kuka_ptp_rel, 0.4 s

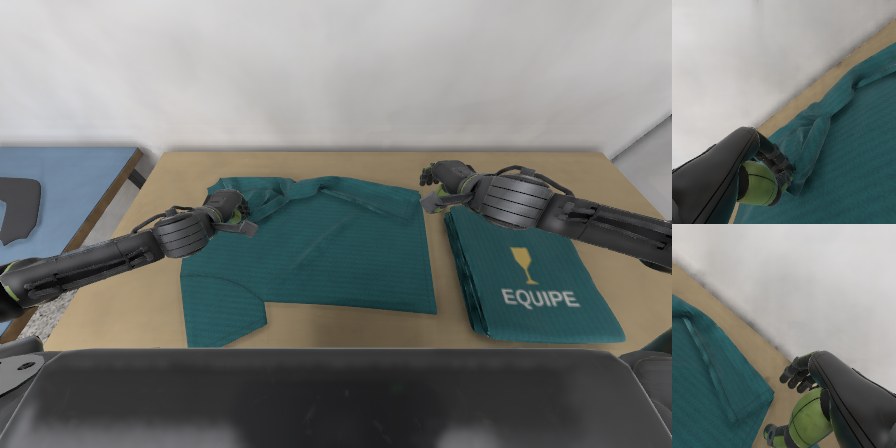R joints 66 70 -75 140 30 -71 72, 431 -218 141, 25 1 -97, 97 8 25, 55, tips 15 12 124, 21 82 125, 4 82 125, -12 83 122, -28 85 109. L joints 39 69 -65 134 12 -66 76, 427 244 56, 24 0 -97, -97 0 -24, 0, tips 17 -49 121, 20 -58 127, 5 -52 124, -12 -48 122, -28 -51 110. Torso joints 393. Base. Head 0 57. Camera 91 0 548, 54 0 -84, 0 -100 0

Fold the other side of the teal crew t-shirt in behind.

R: PTP_REL {A1 -0.04, A2 -0.01, A3 -0.02, A4 -0.01, A5 -0.06, A6 0.02, A7 0.02}
R: GRIP(55.8)
L: PTP_REL {A1 1.26, A2 0.22, A3 -2.68, A4 -0.40, A5 -1.30, A6 0.70, A7 1.45}
